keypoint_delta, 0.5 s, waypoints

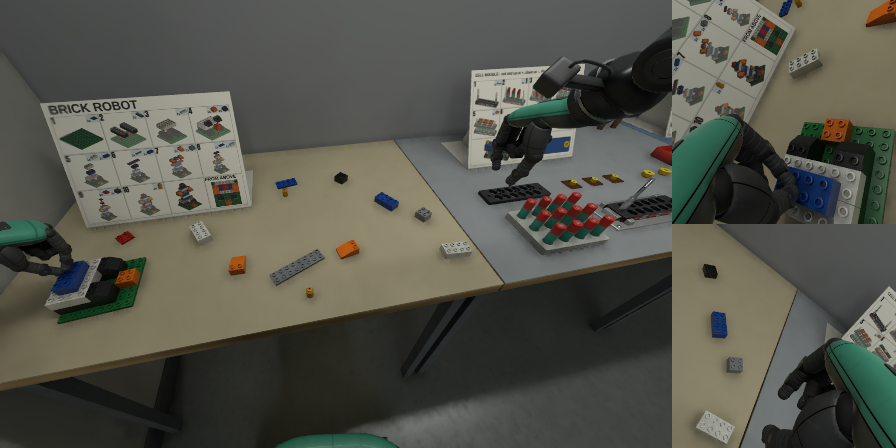R 290 243 376, 1 100 0, -13 0 99, 15, tips 15 25 125, 15 68 125, 6 44 75, -10 40 67, -22 39 60. L -525 406 286, 0 100 1, -48 1 -88, 0, tips 15 -41 123, 17 -52 123, 7 -44 68, -10 -40 61, -21 -39 55. Base. Head -2 40. Camera 486, 0 71 71, 100 0 0

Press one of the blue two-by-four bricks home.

R500513502500501490498501508t500492500i500509500m499500499r500500500l500500500 L500488505500500499500500499t501505500i499495501m500500499r500499498l500499498 B500500500
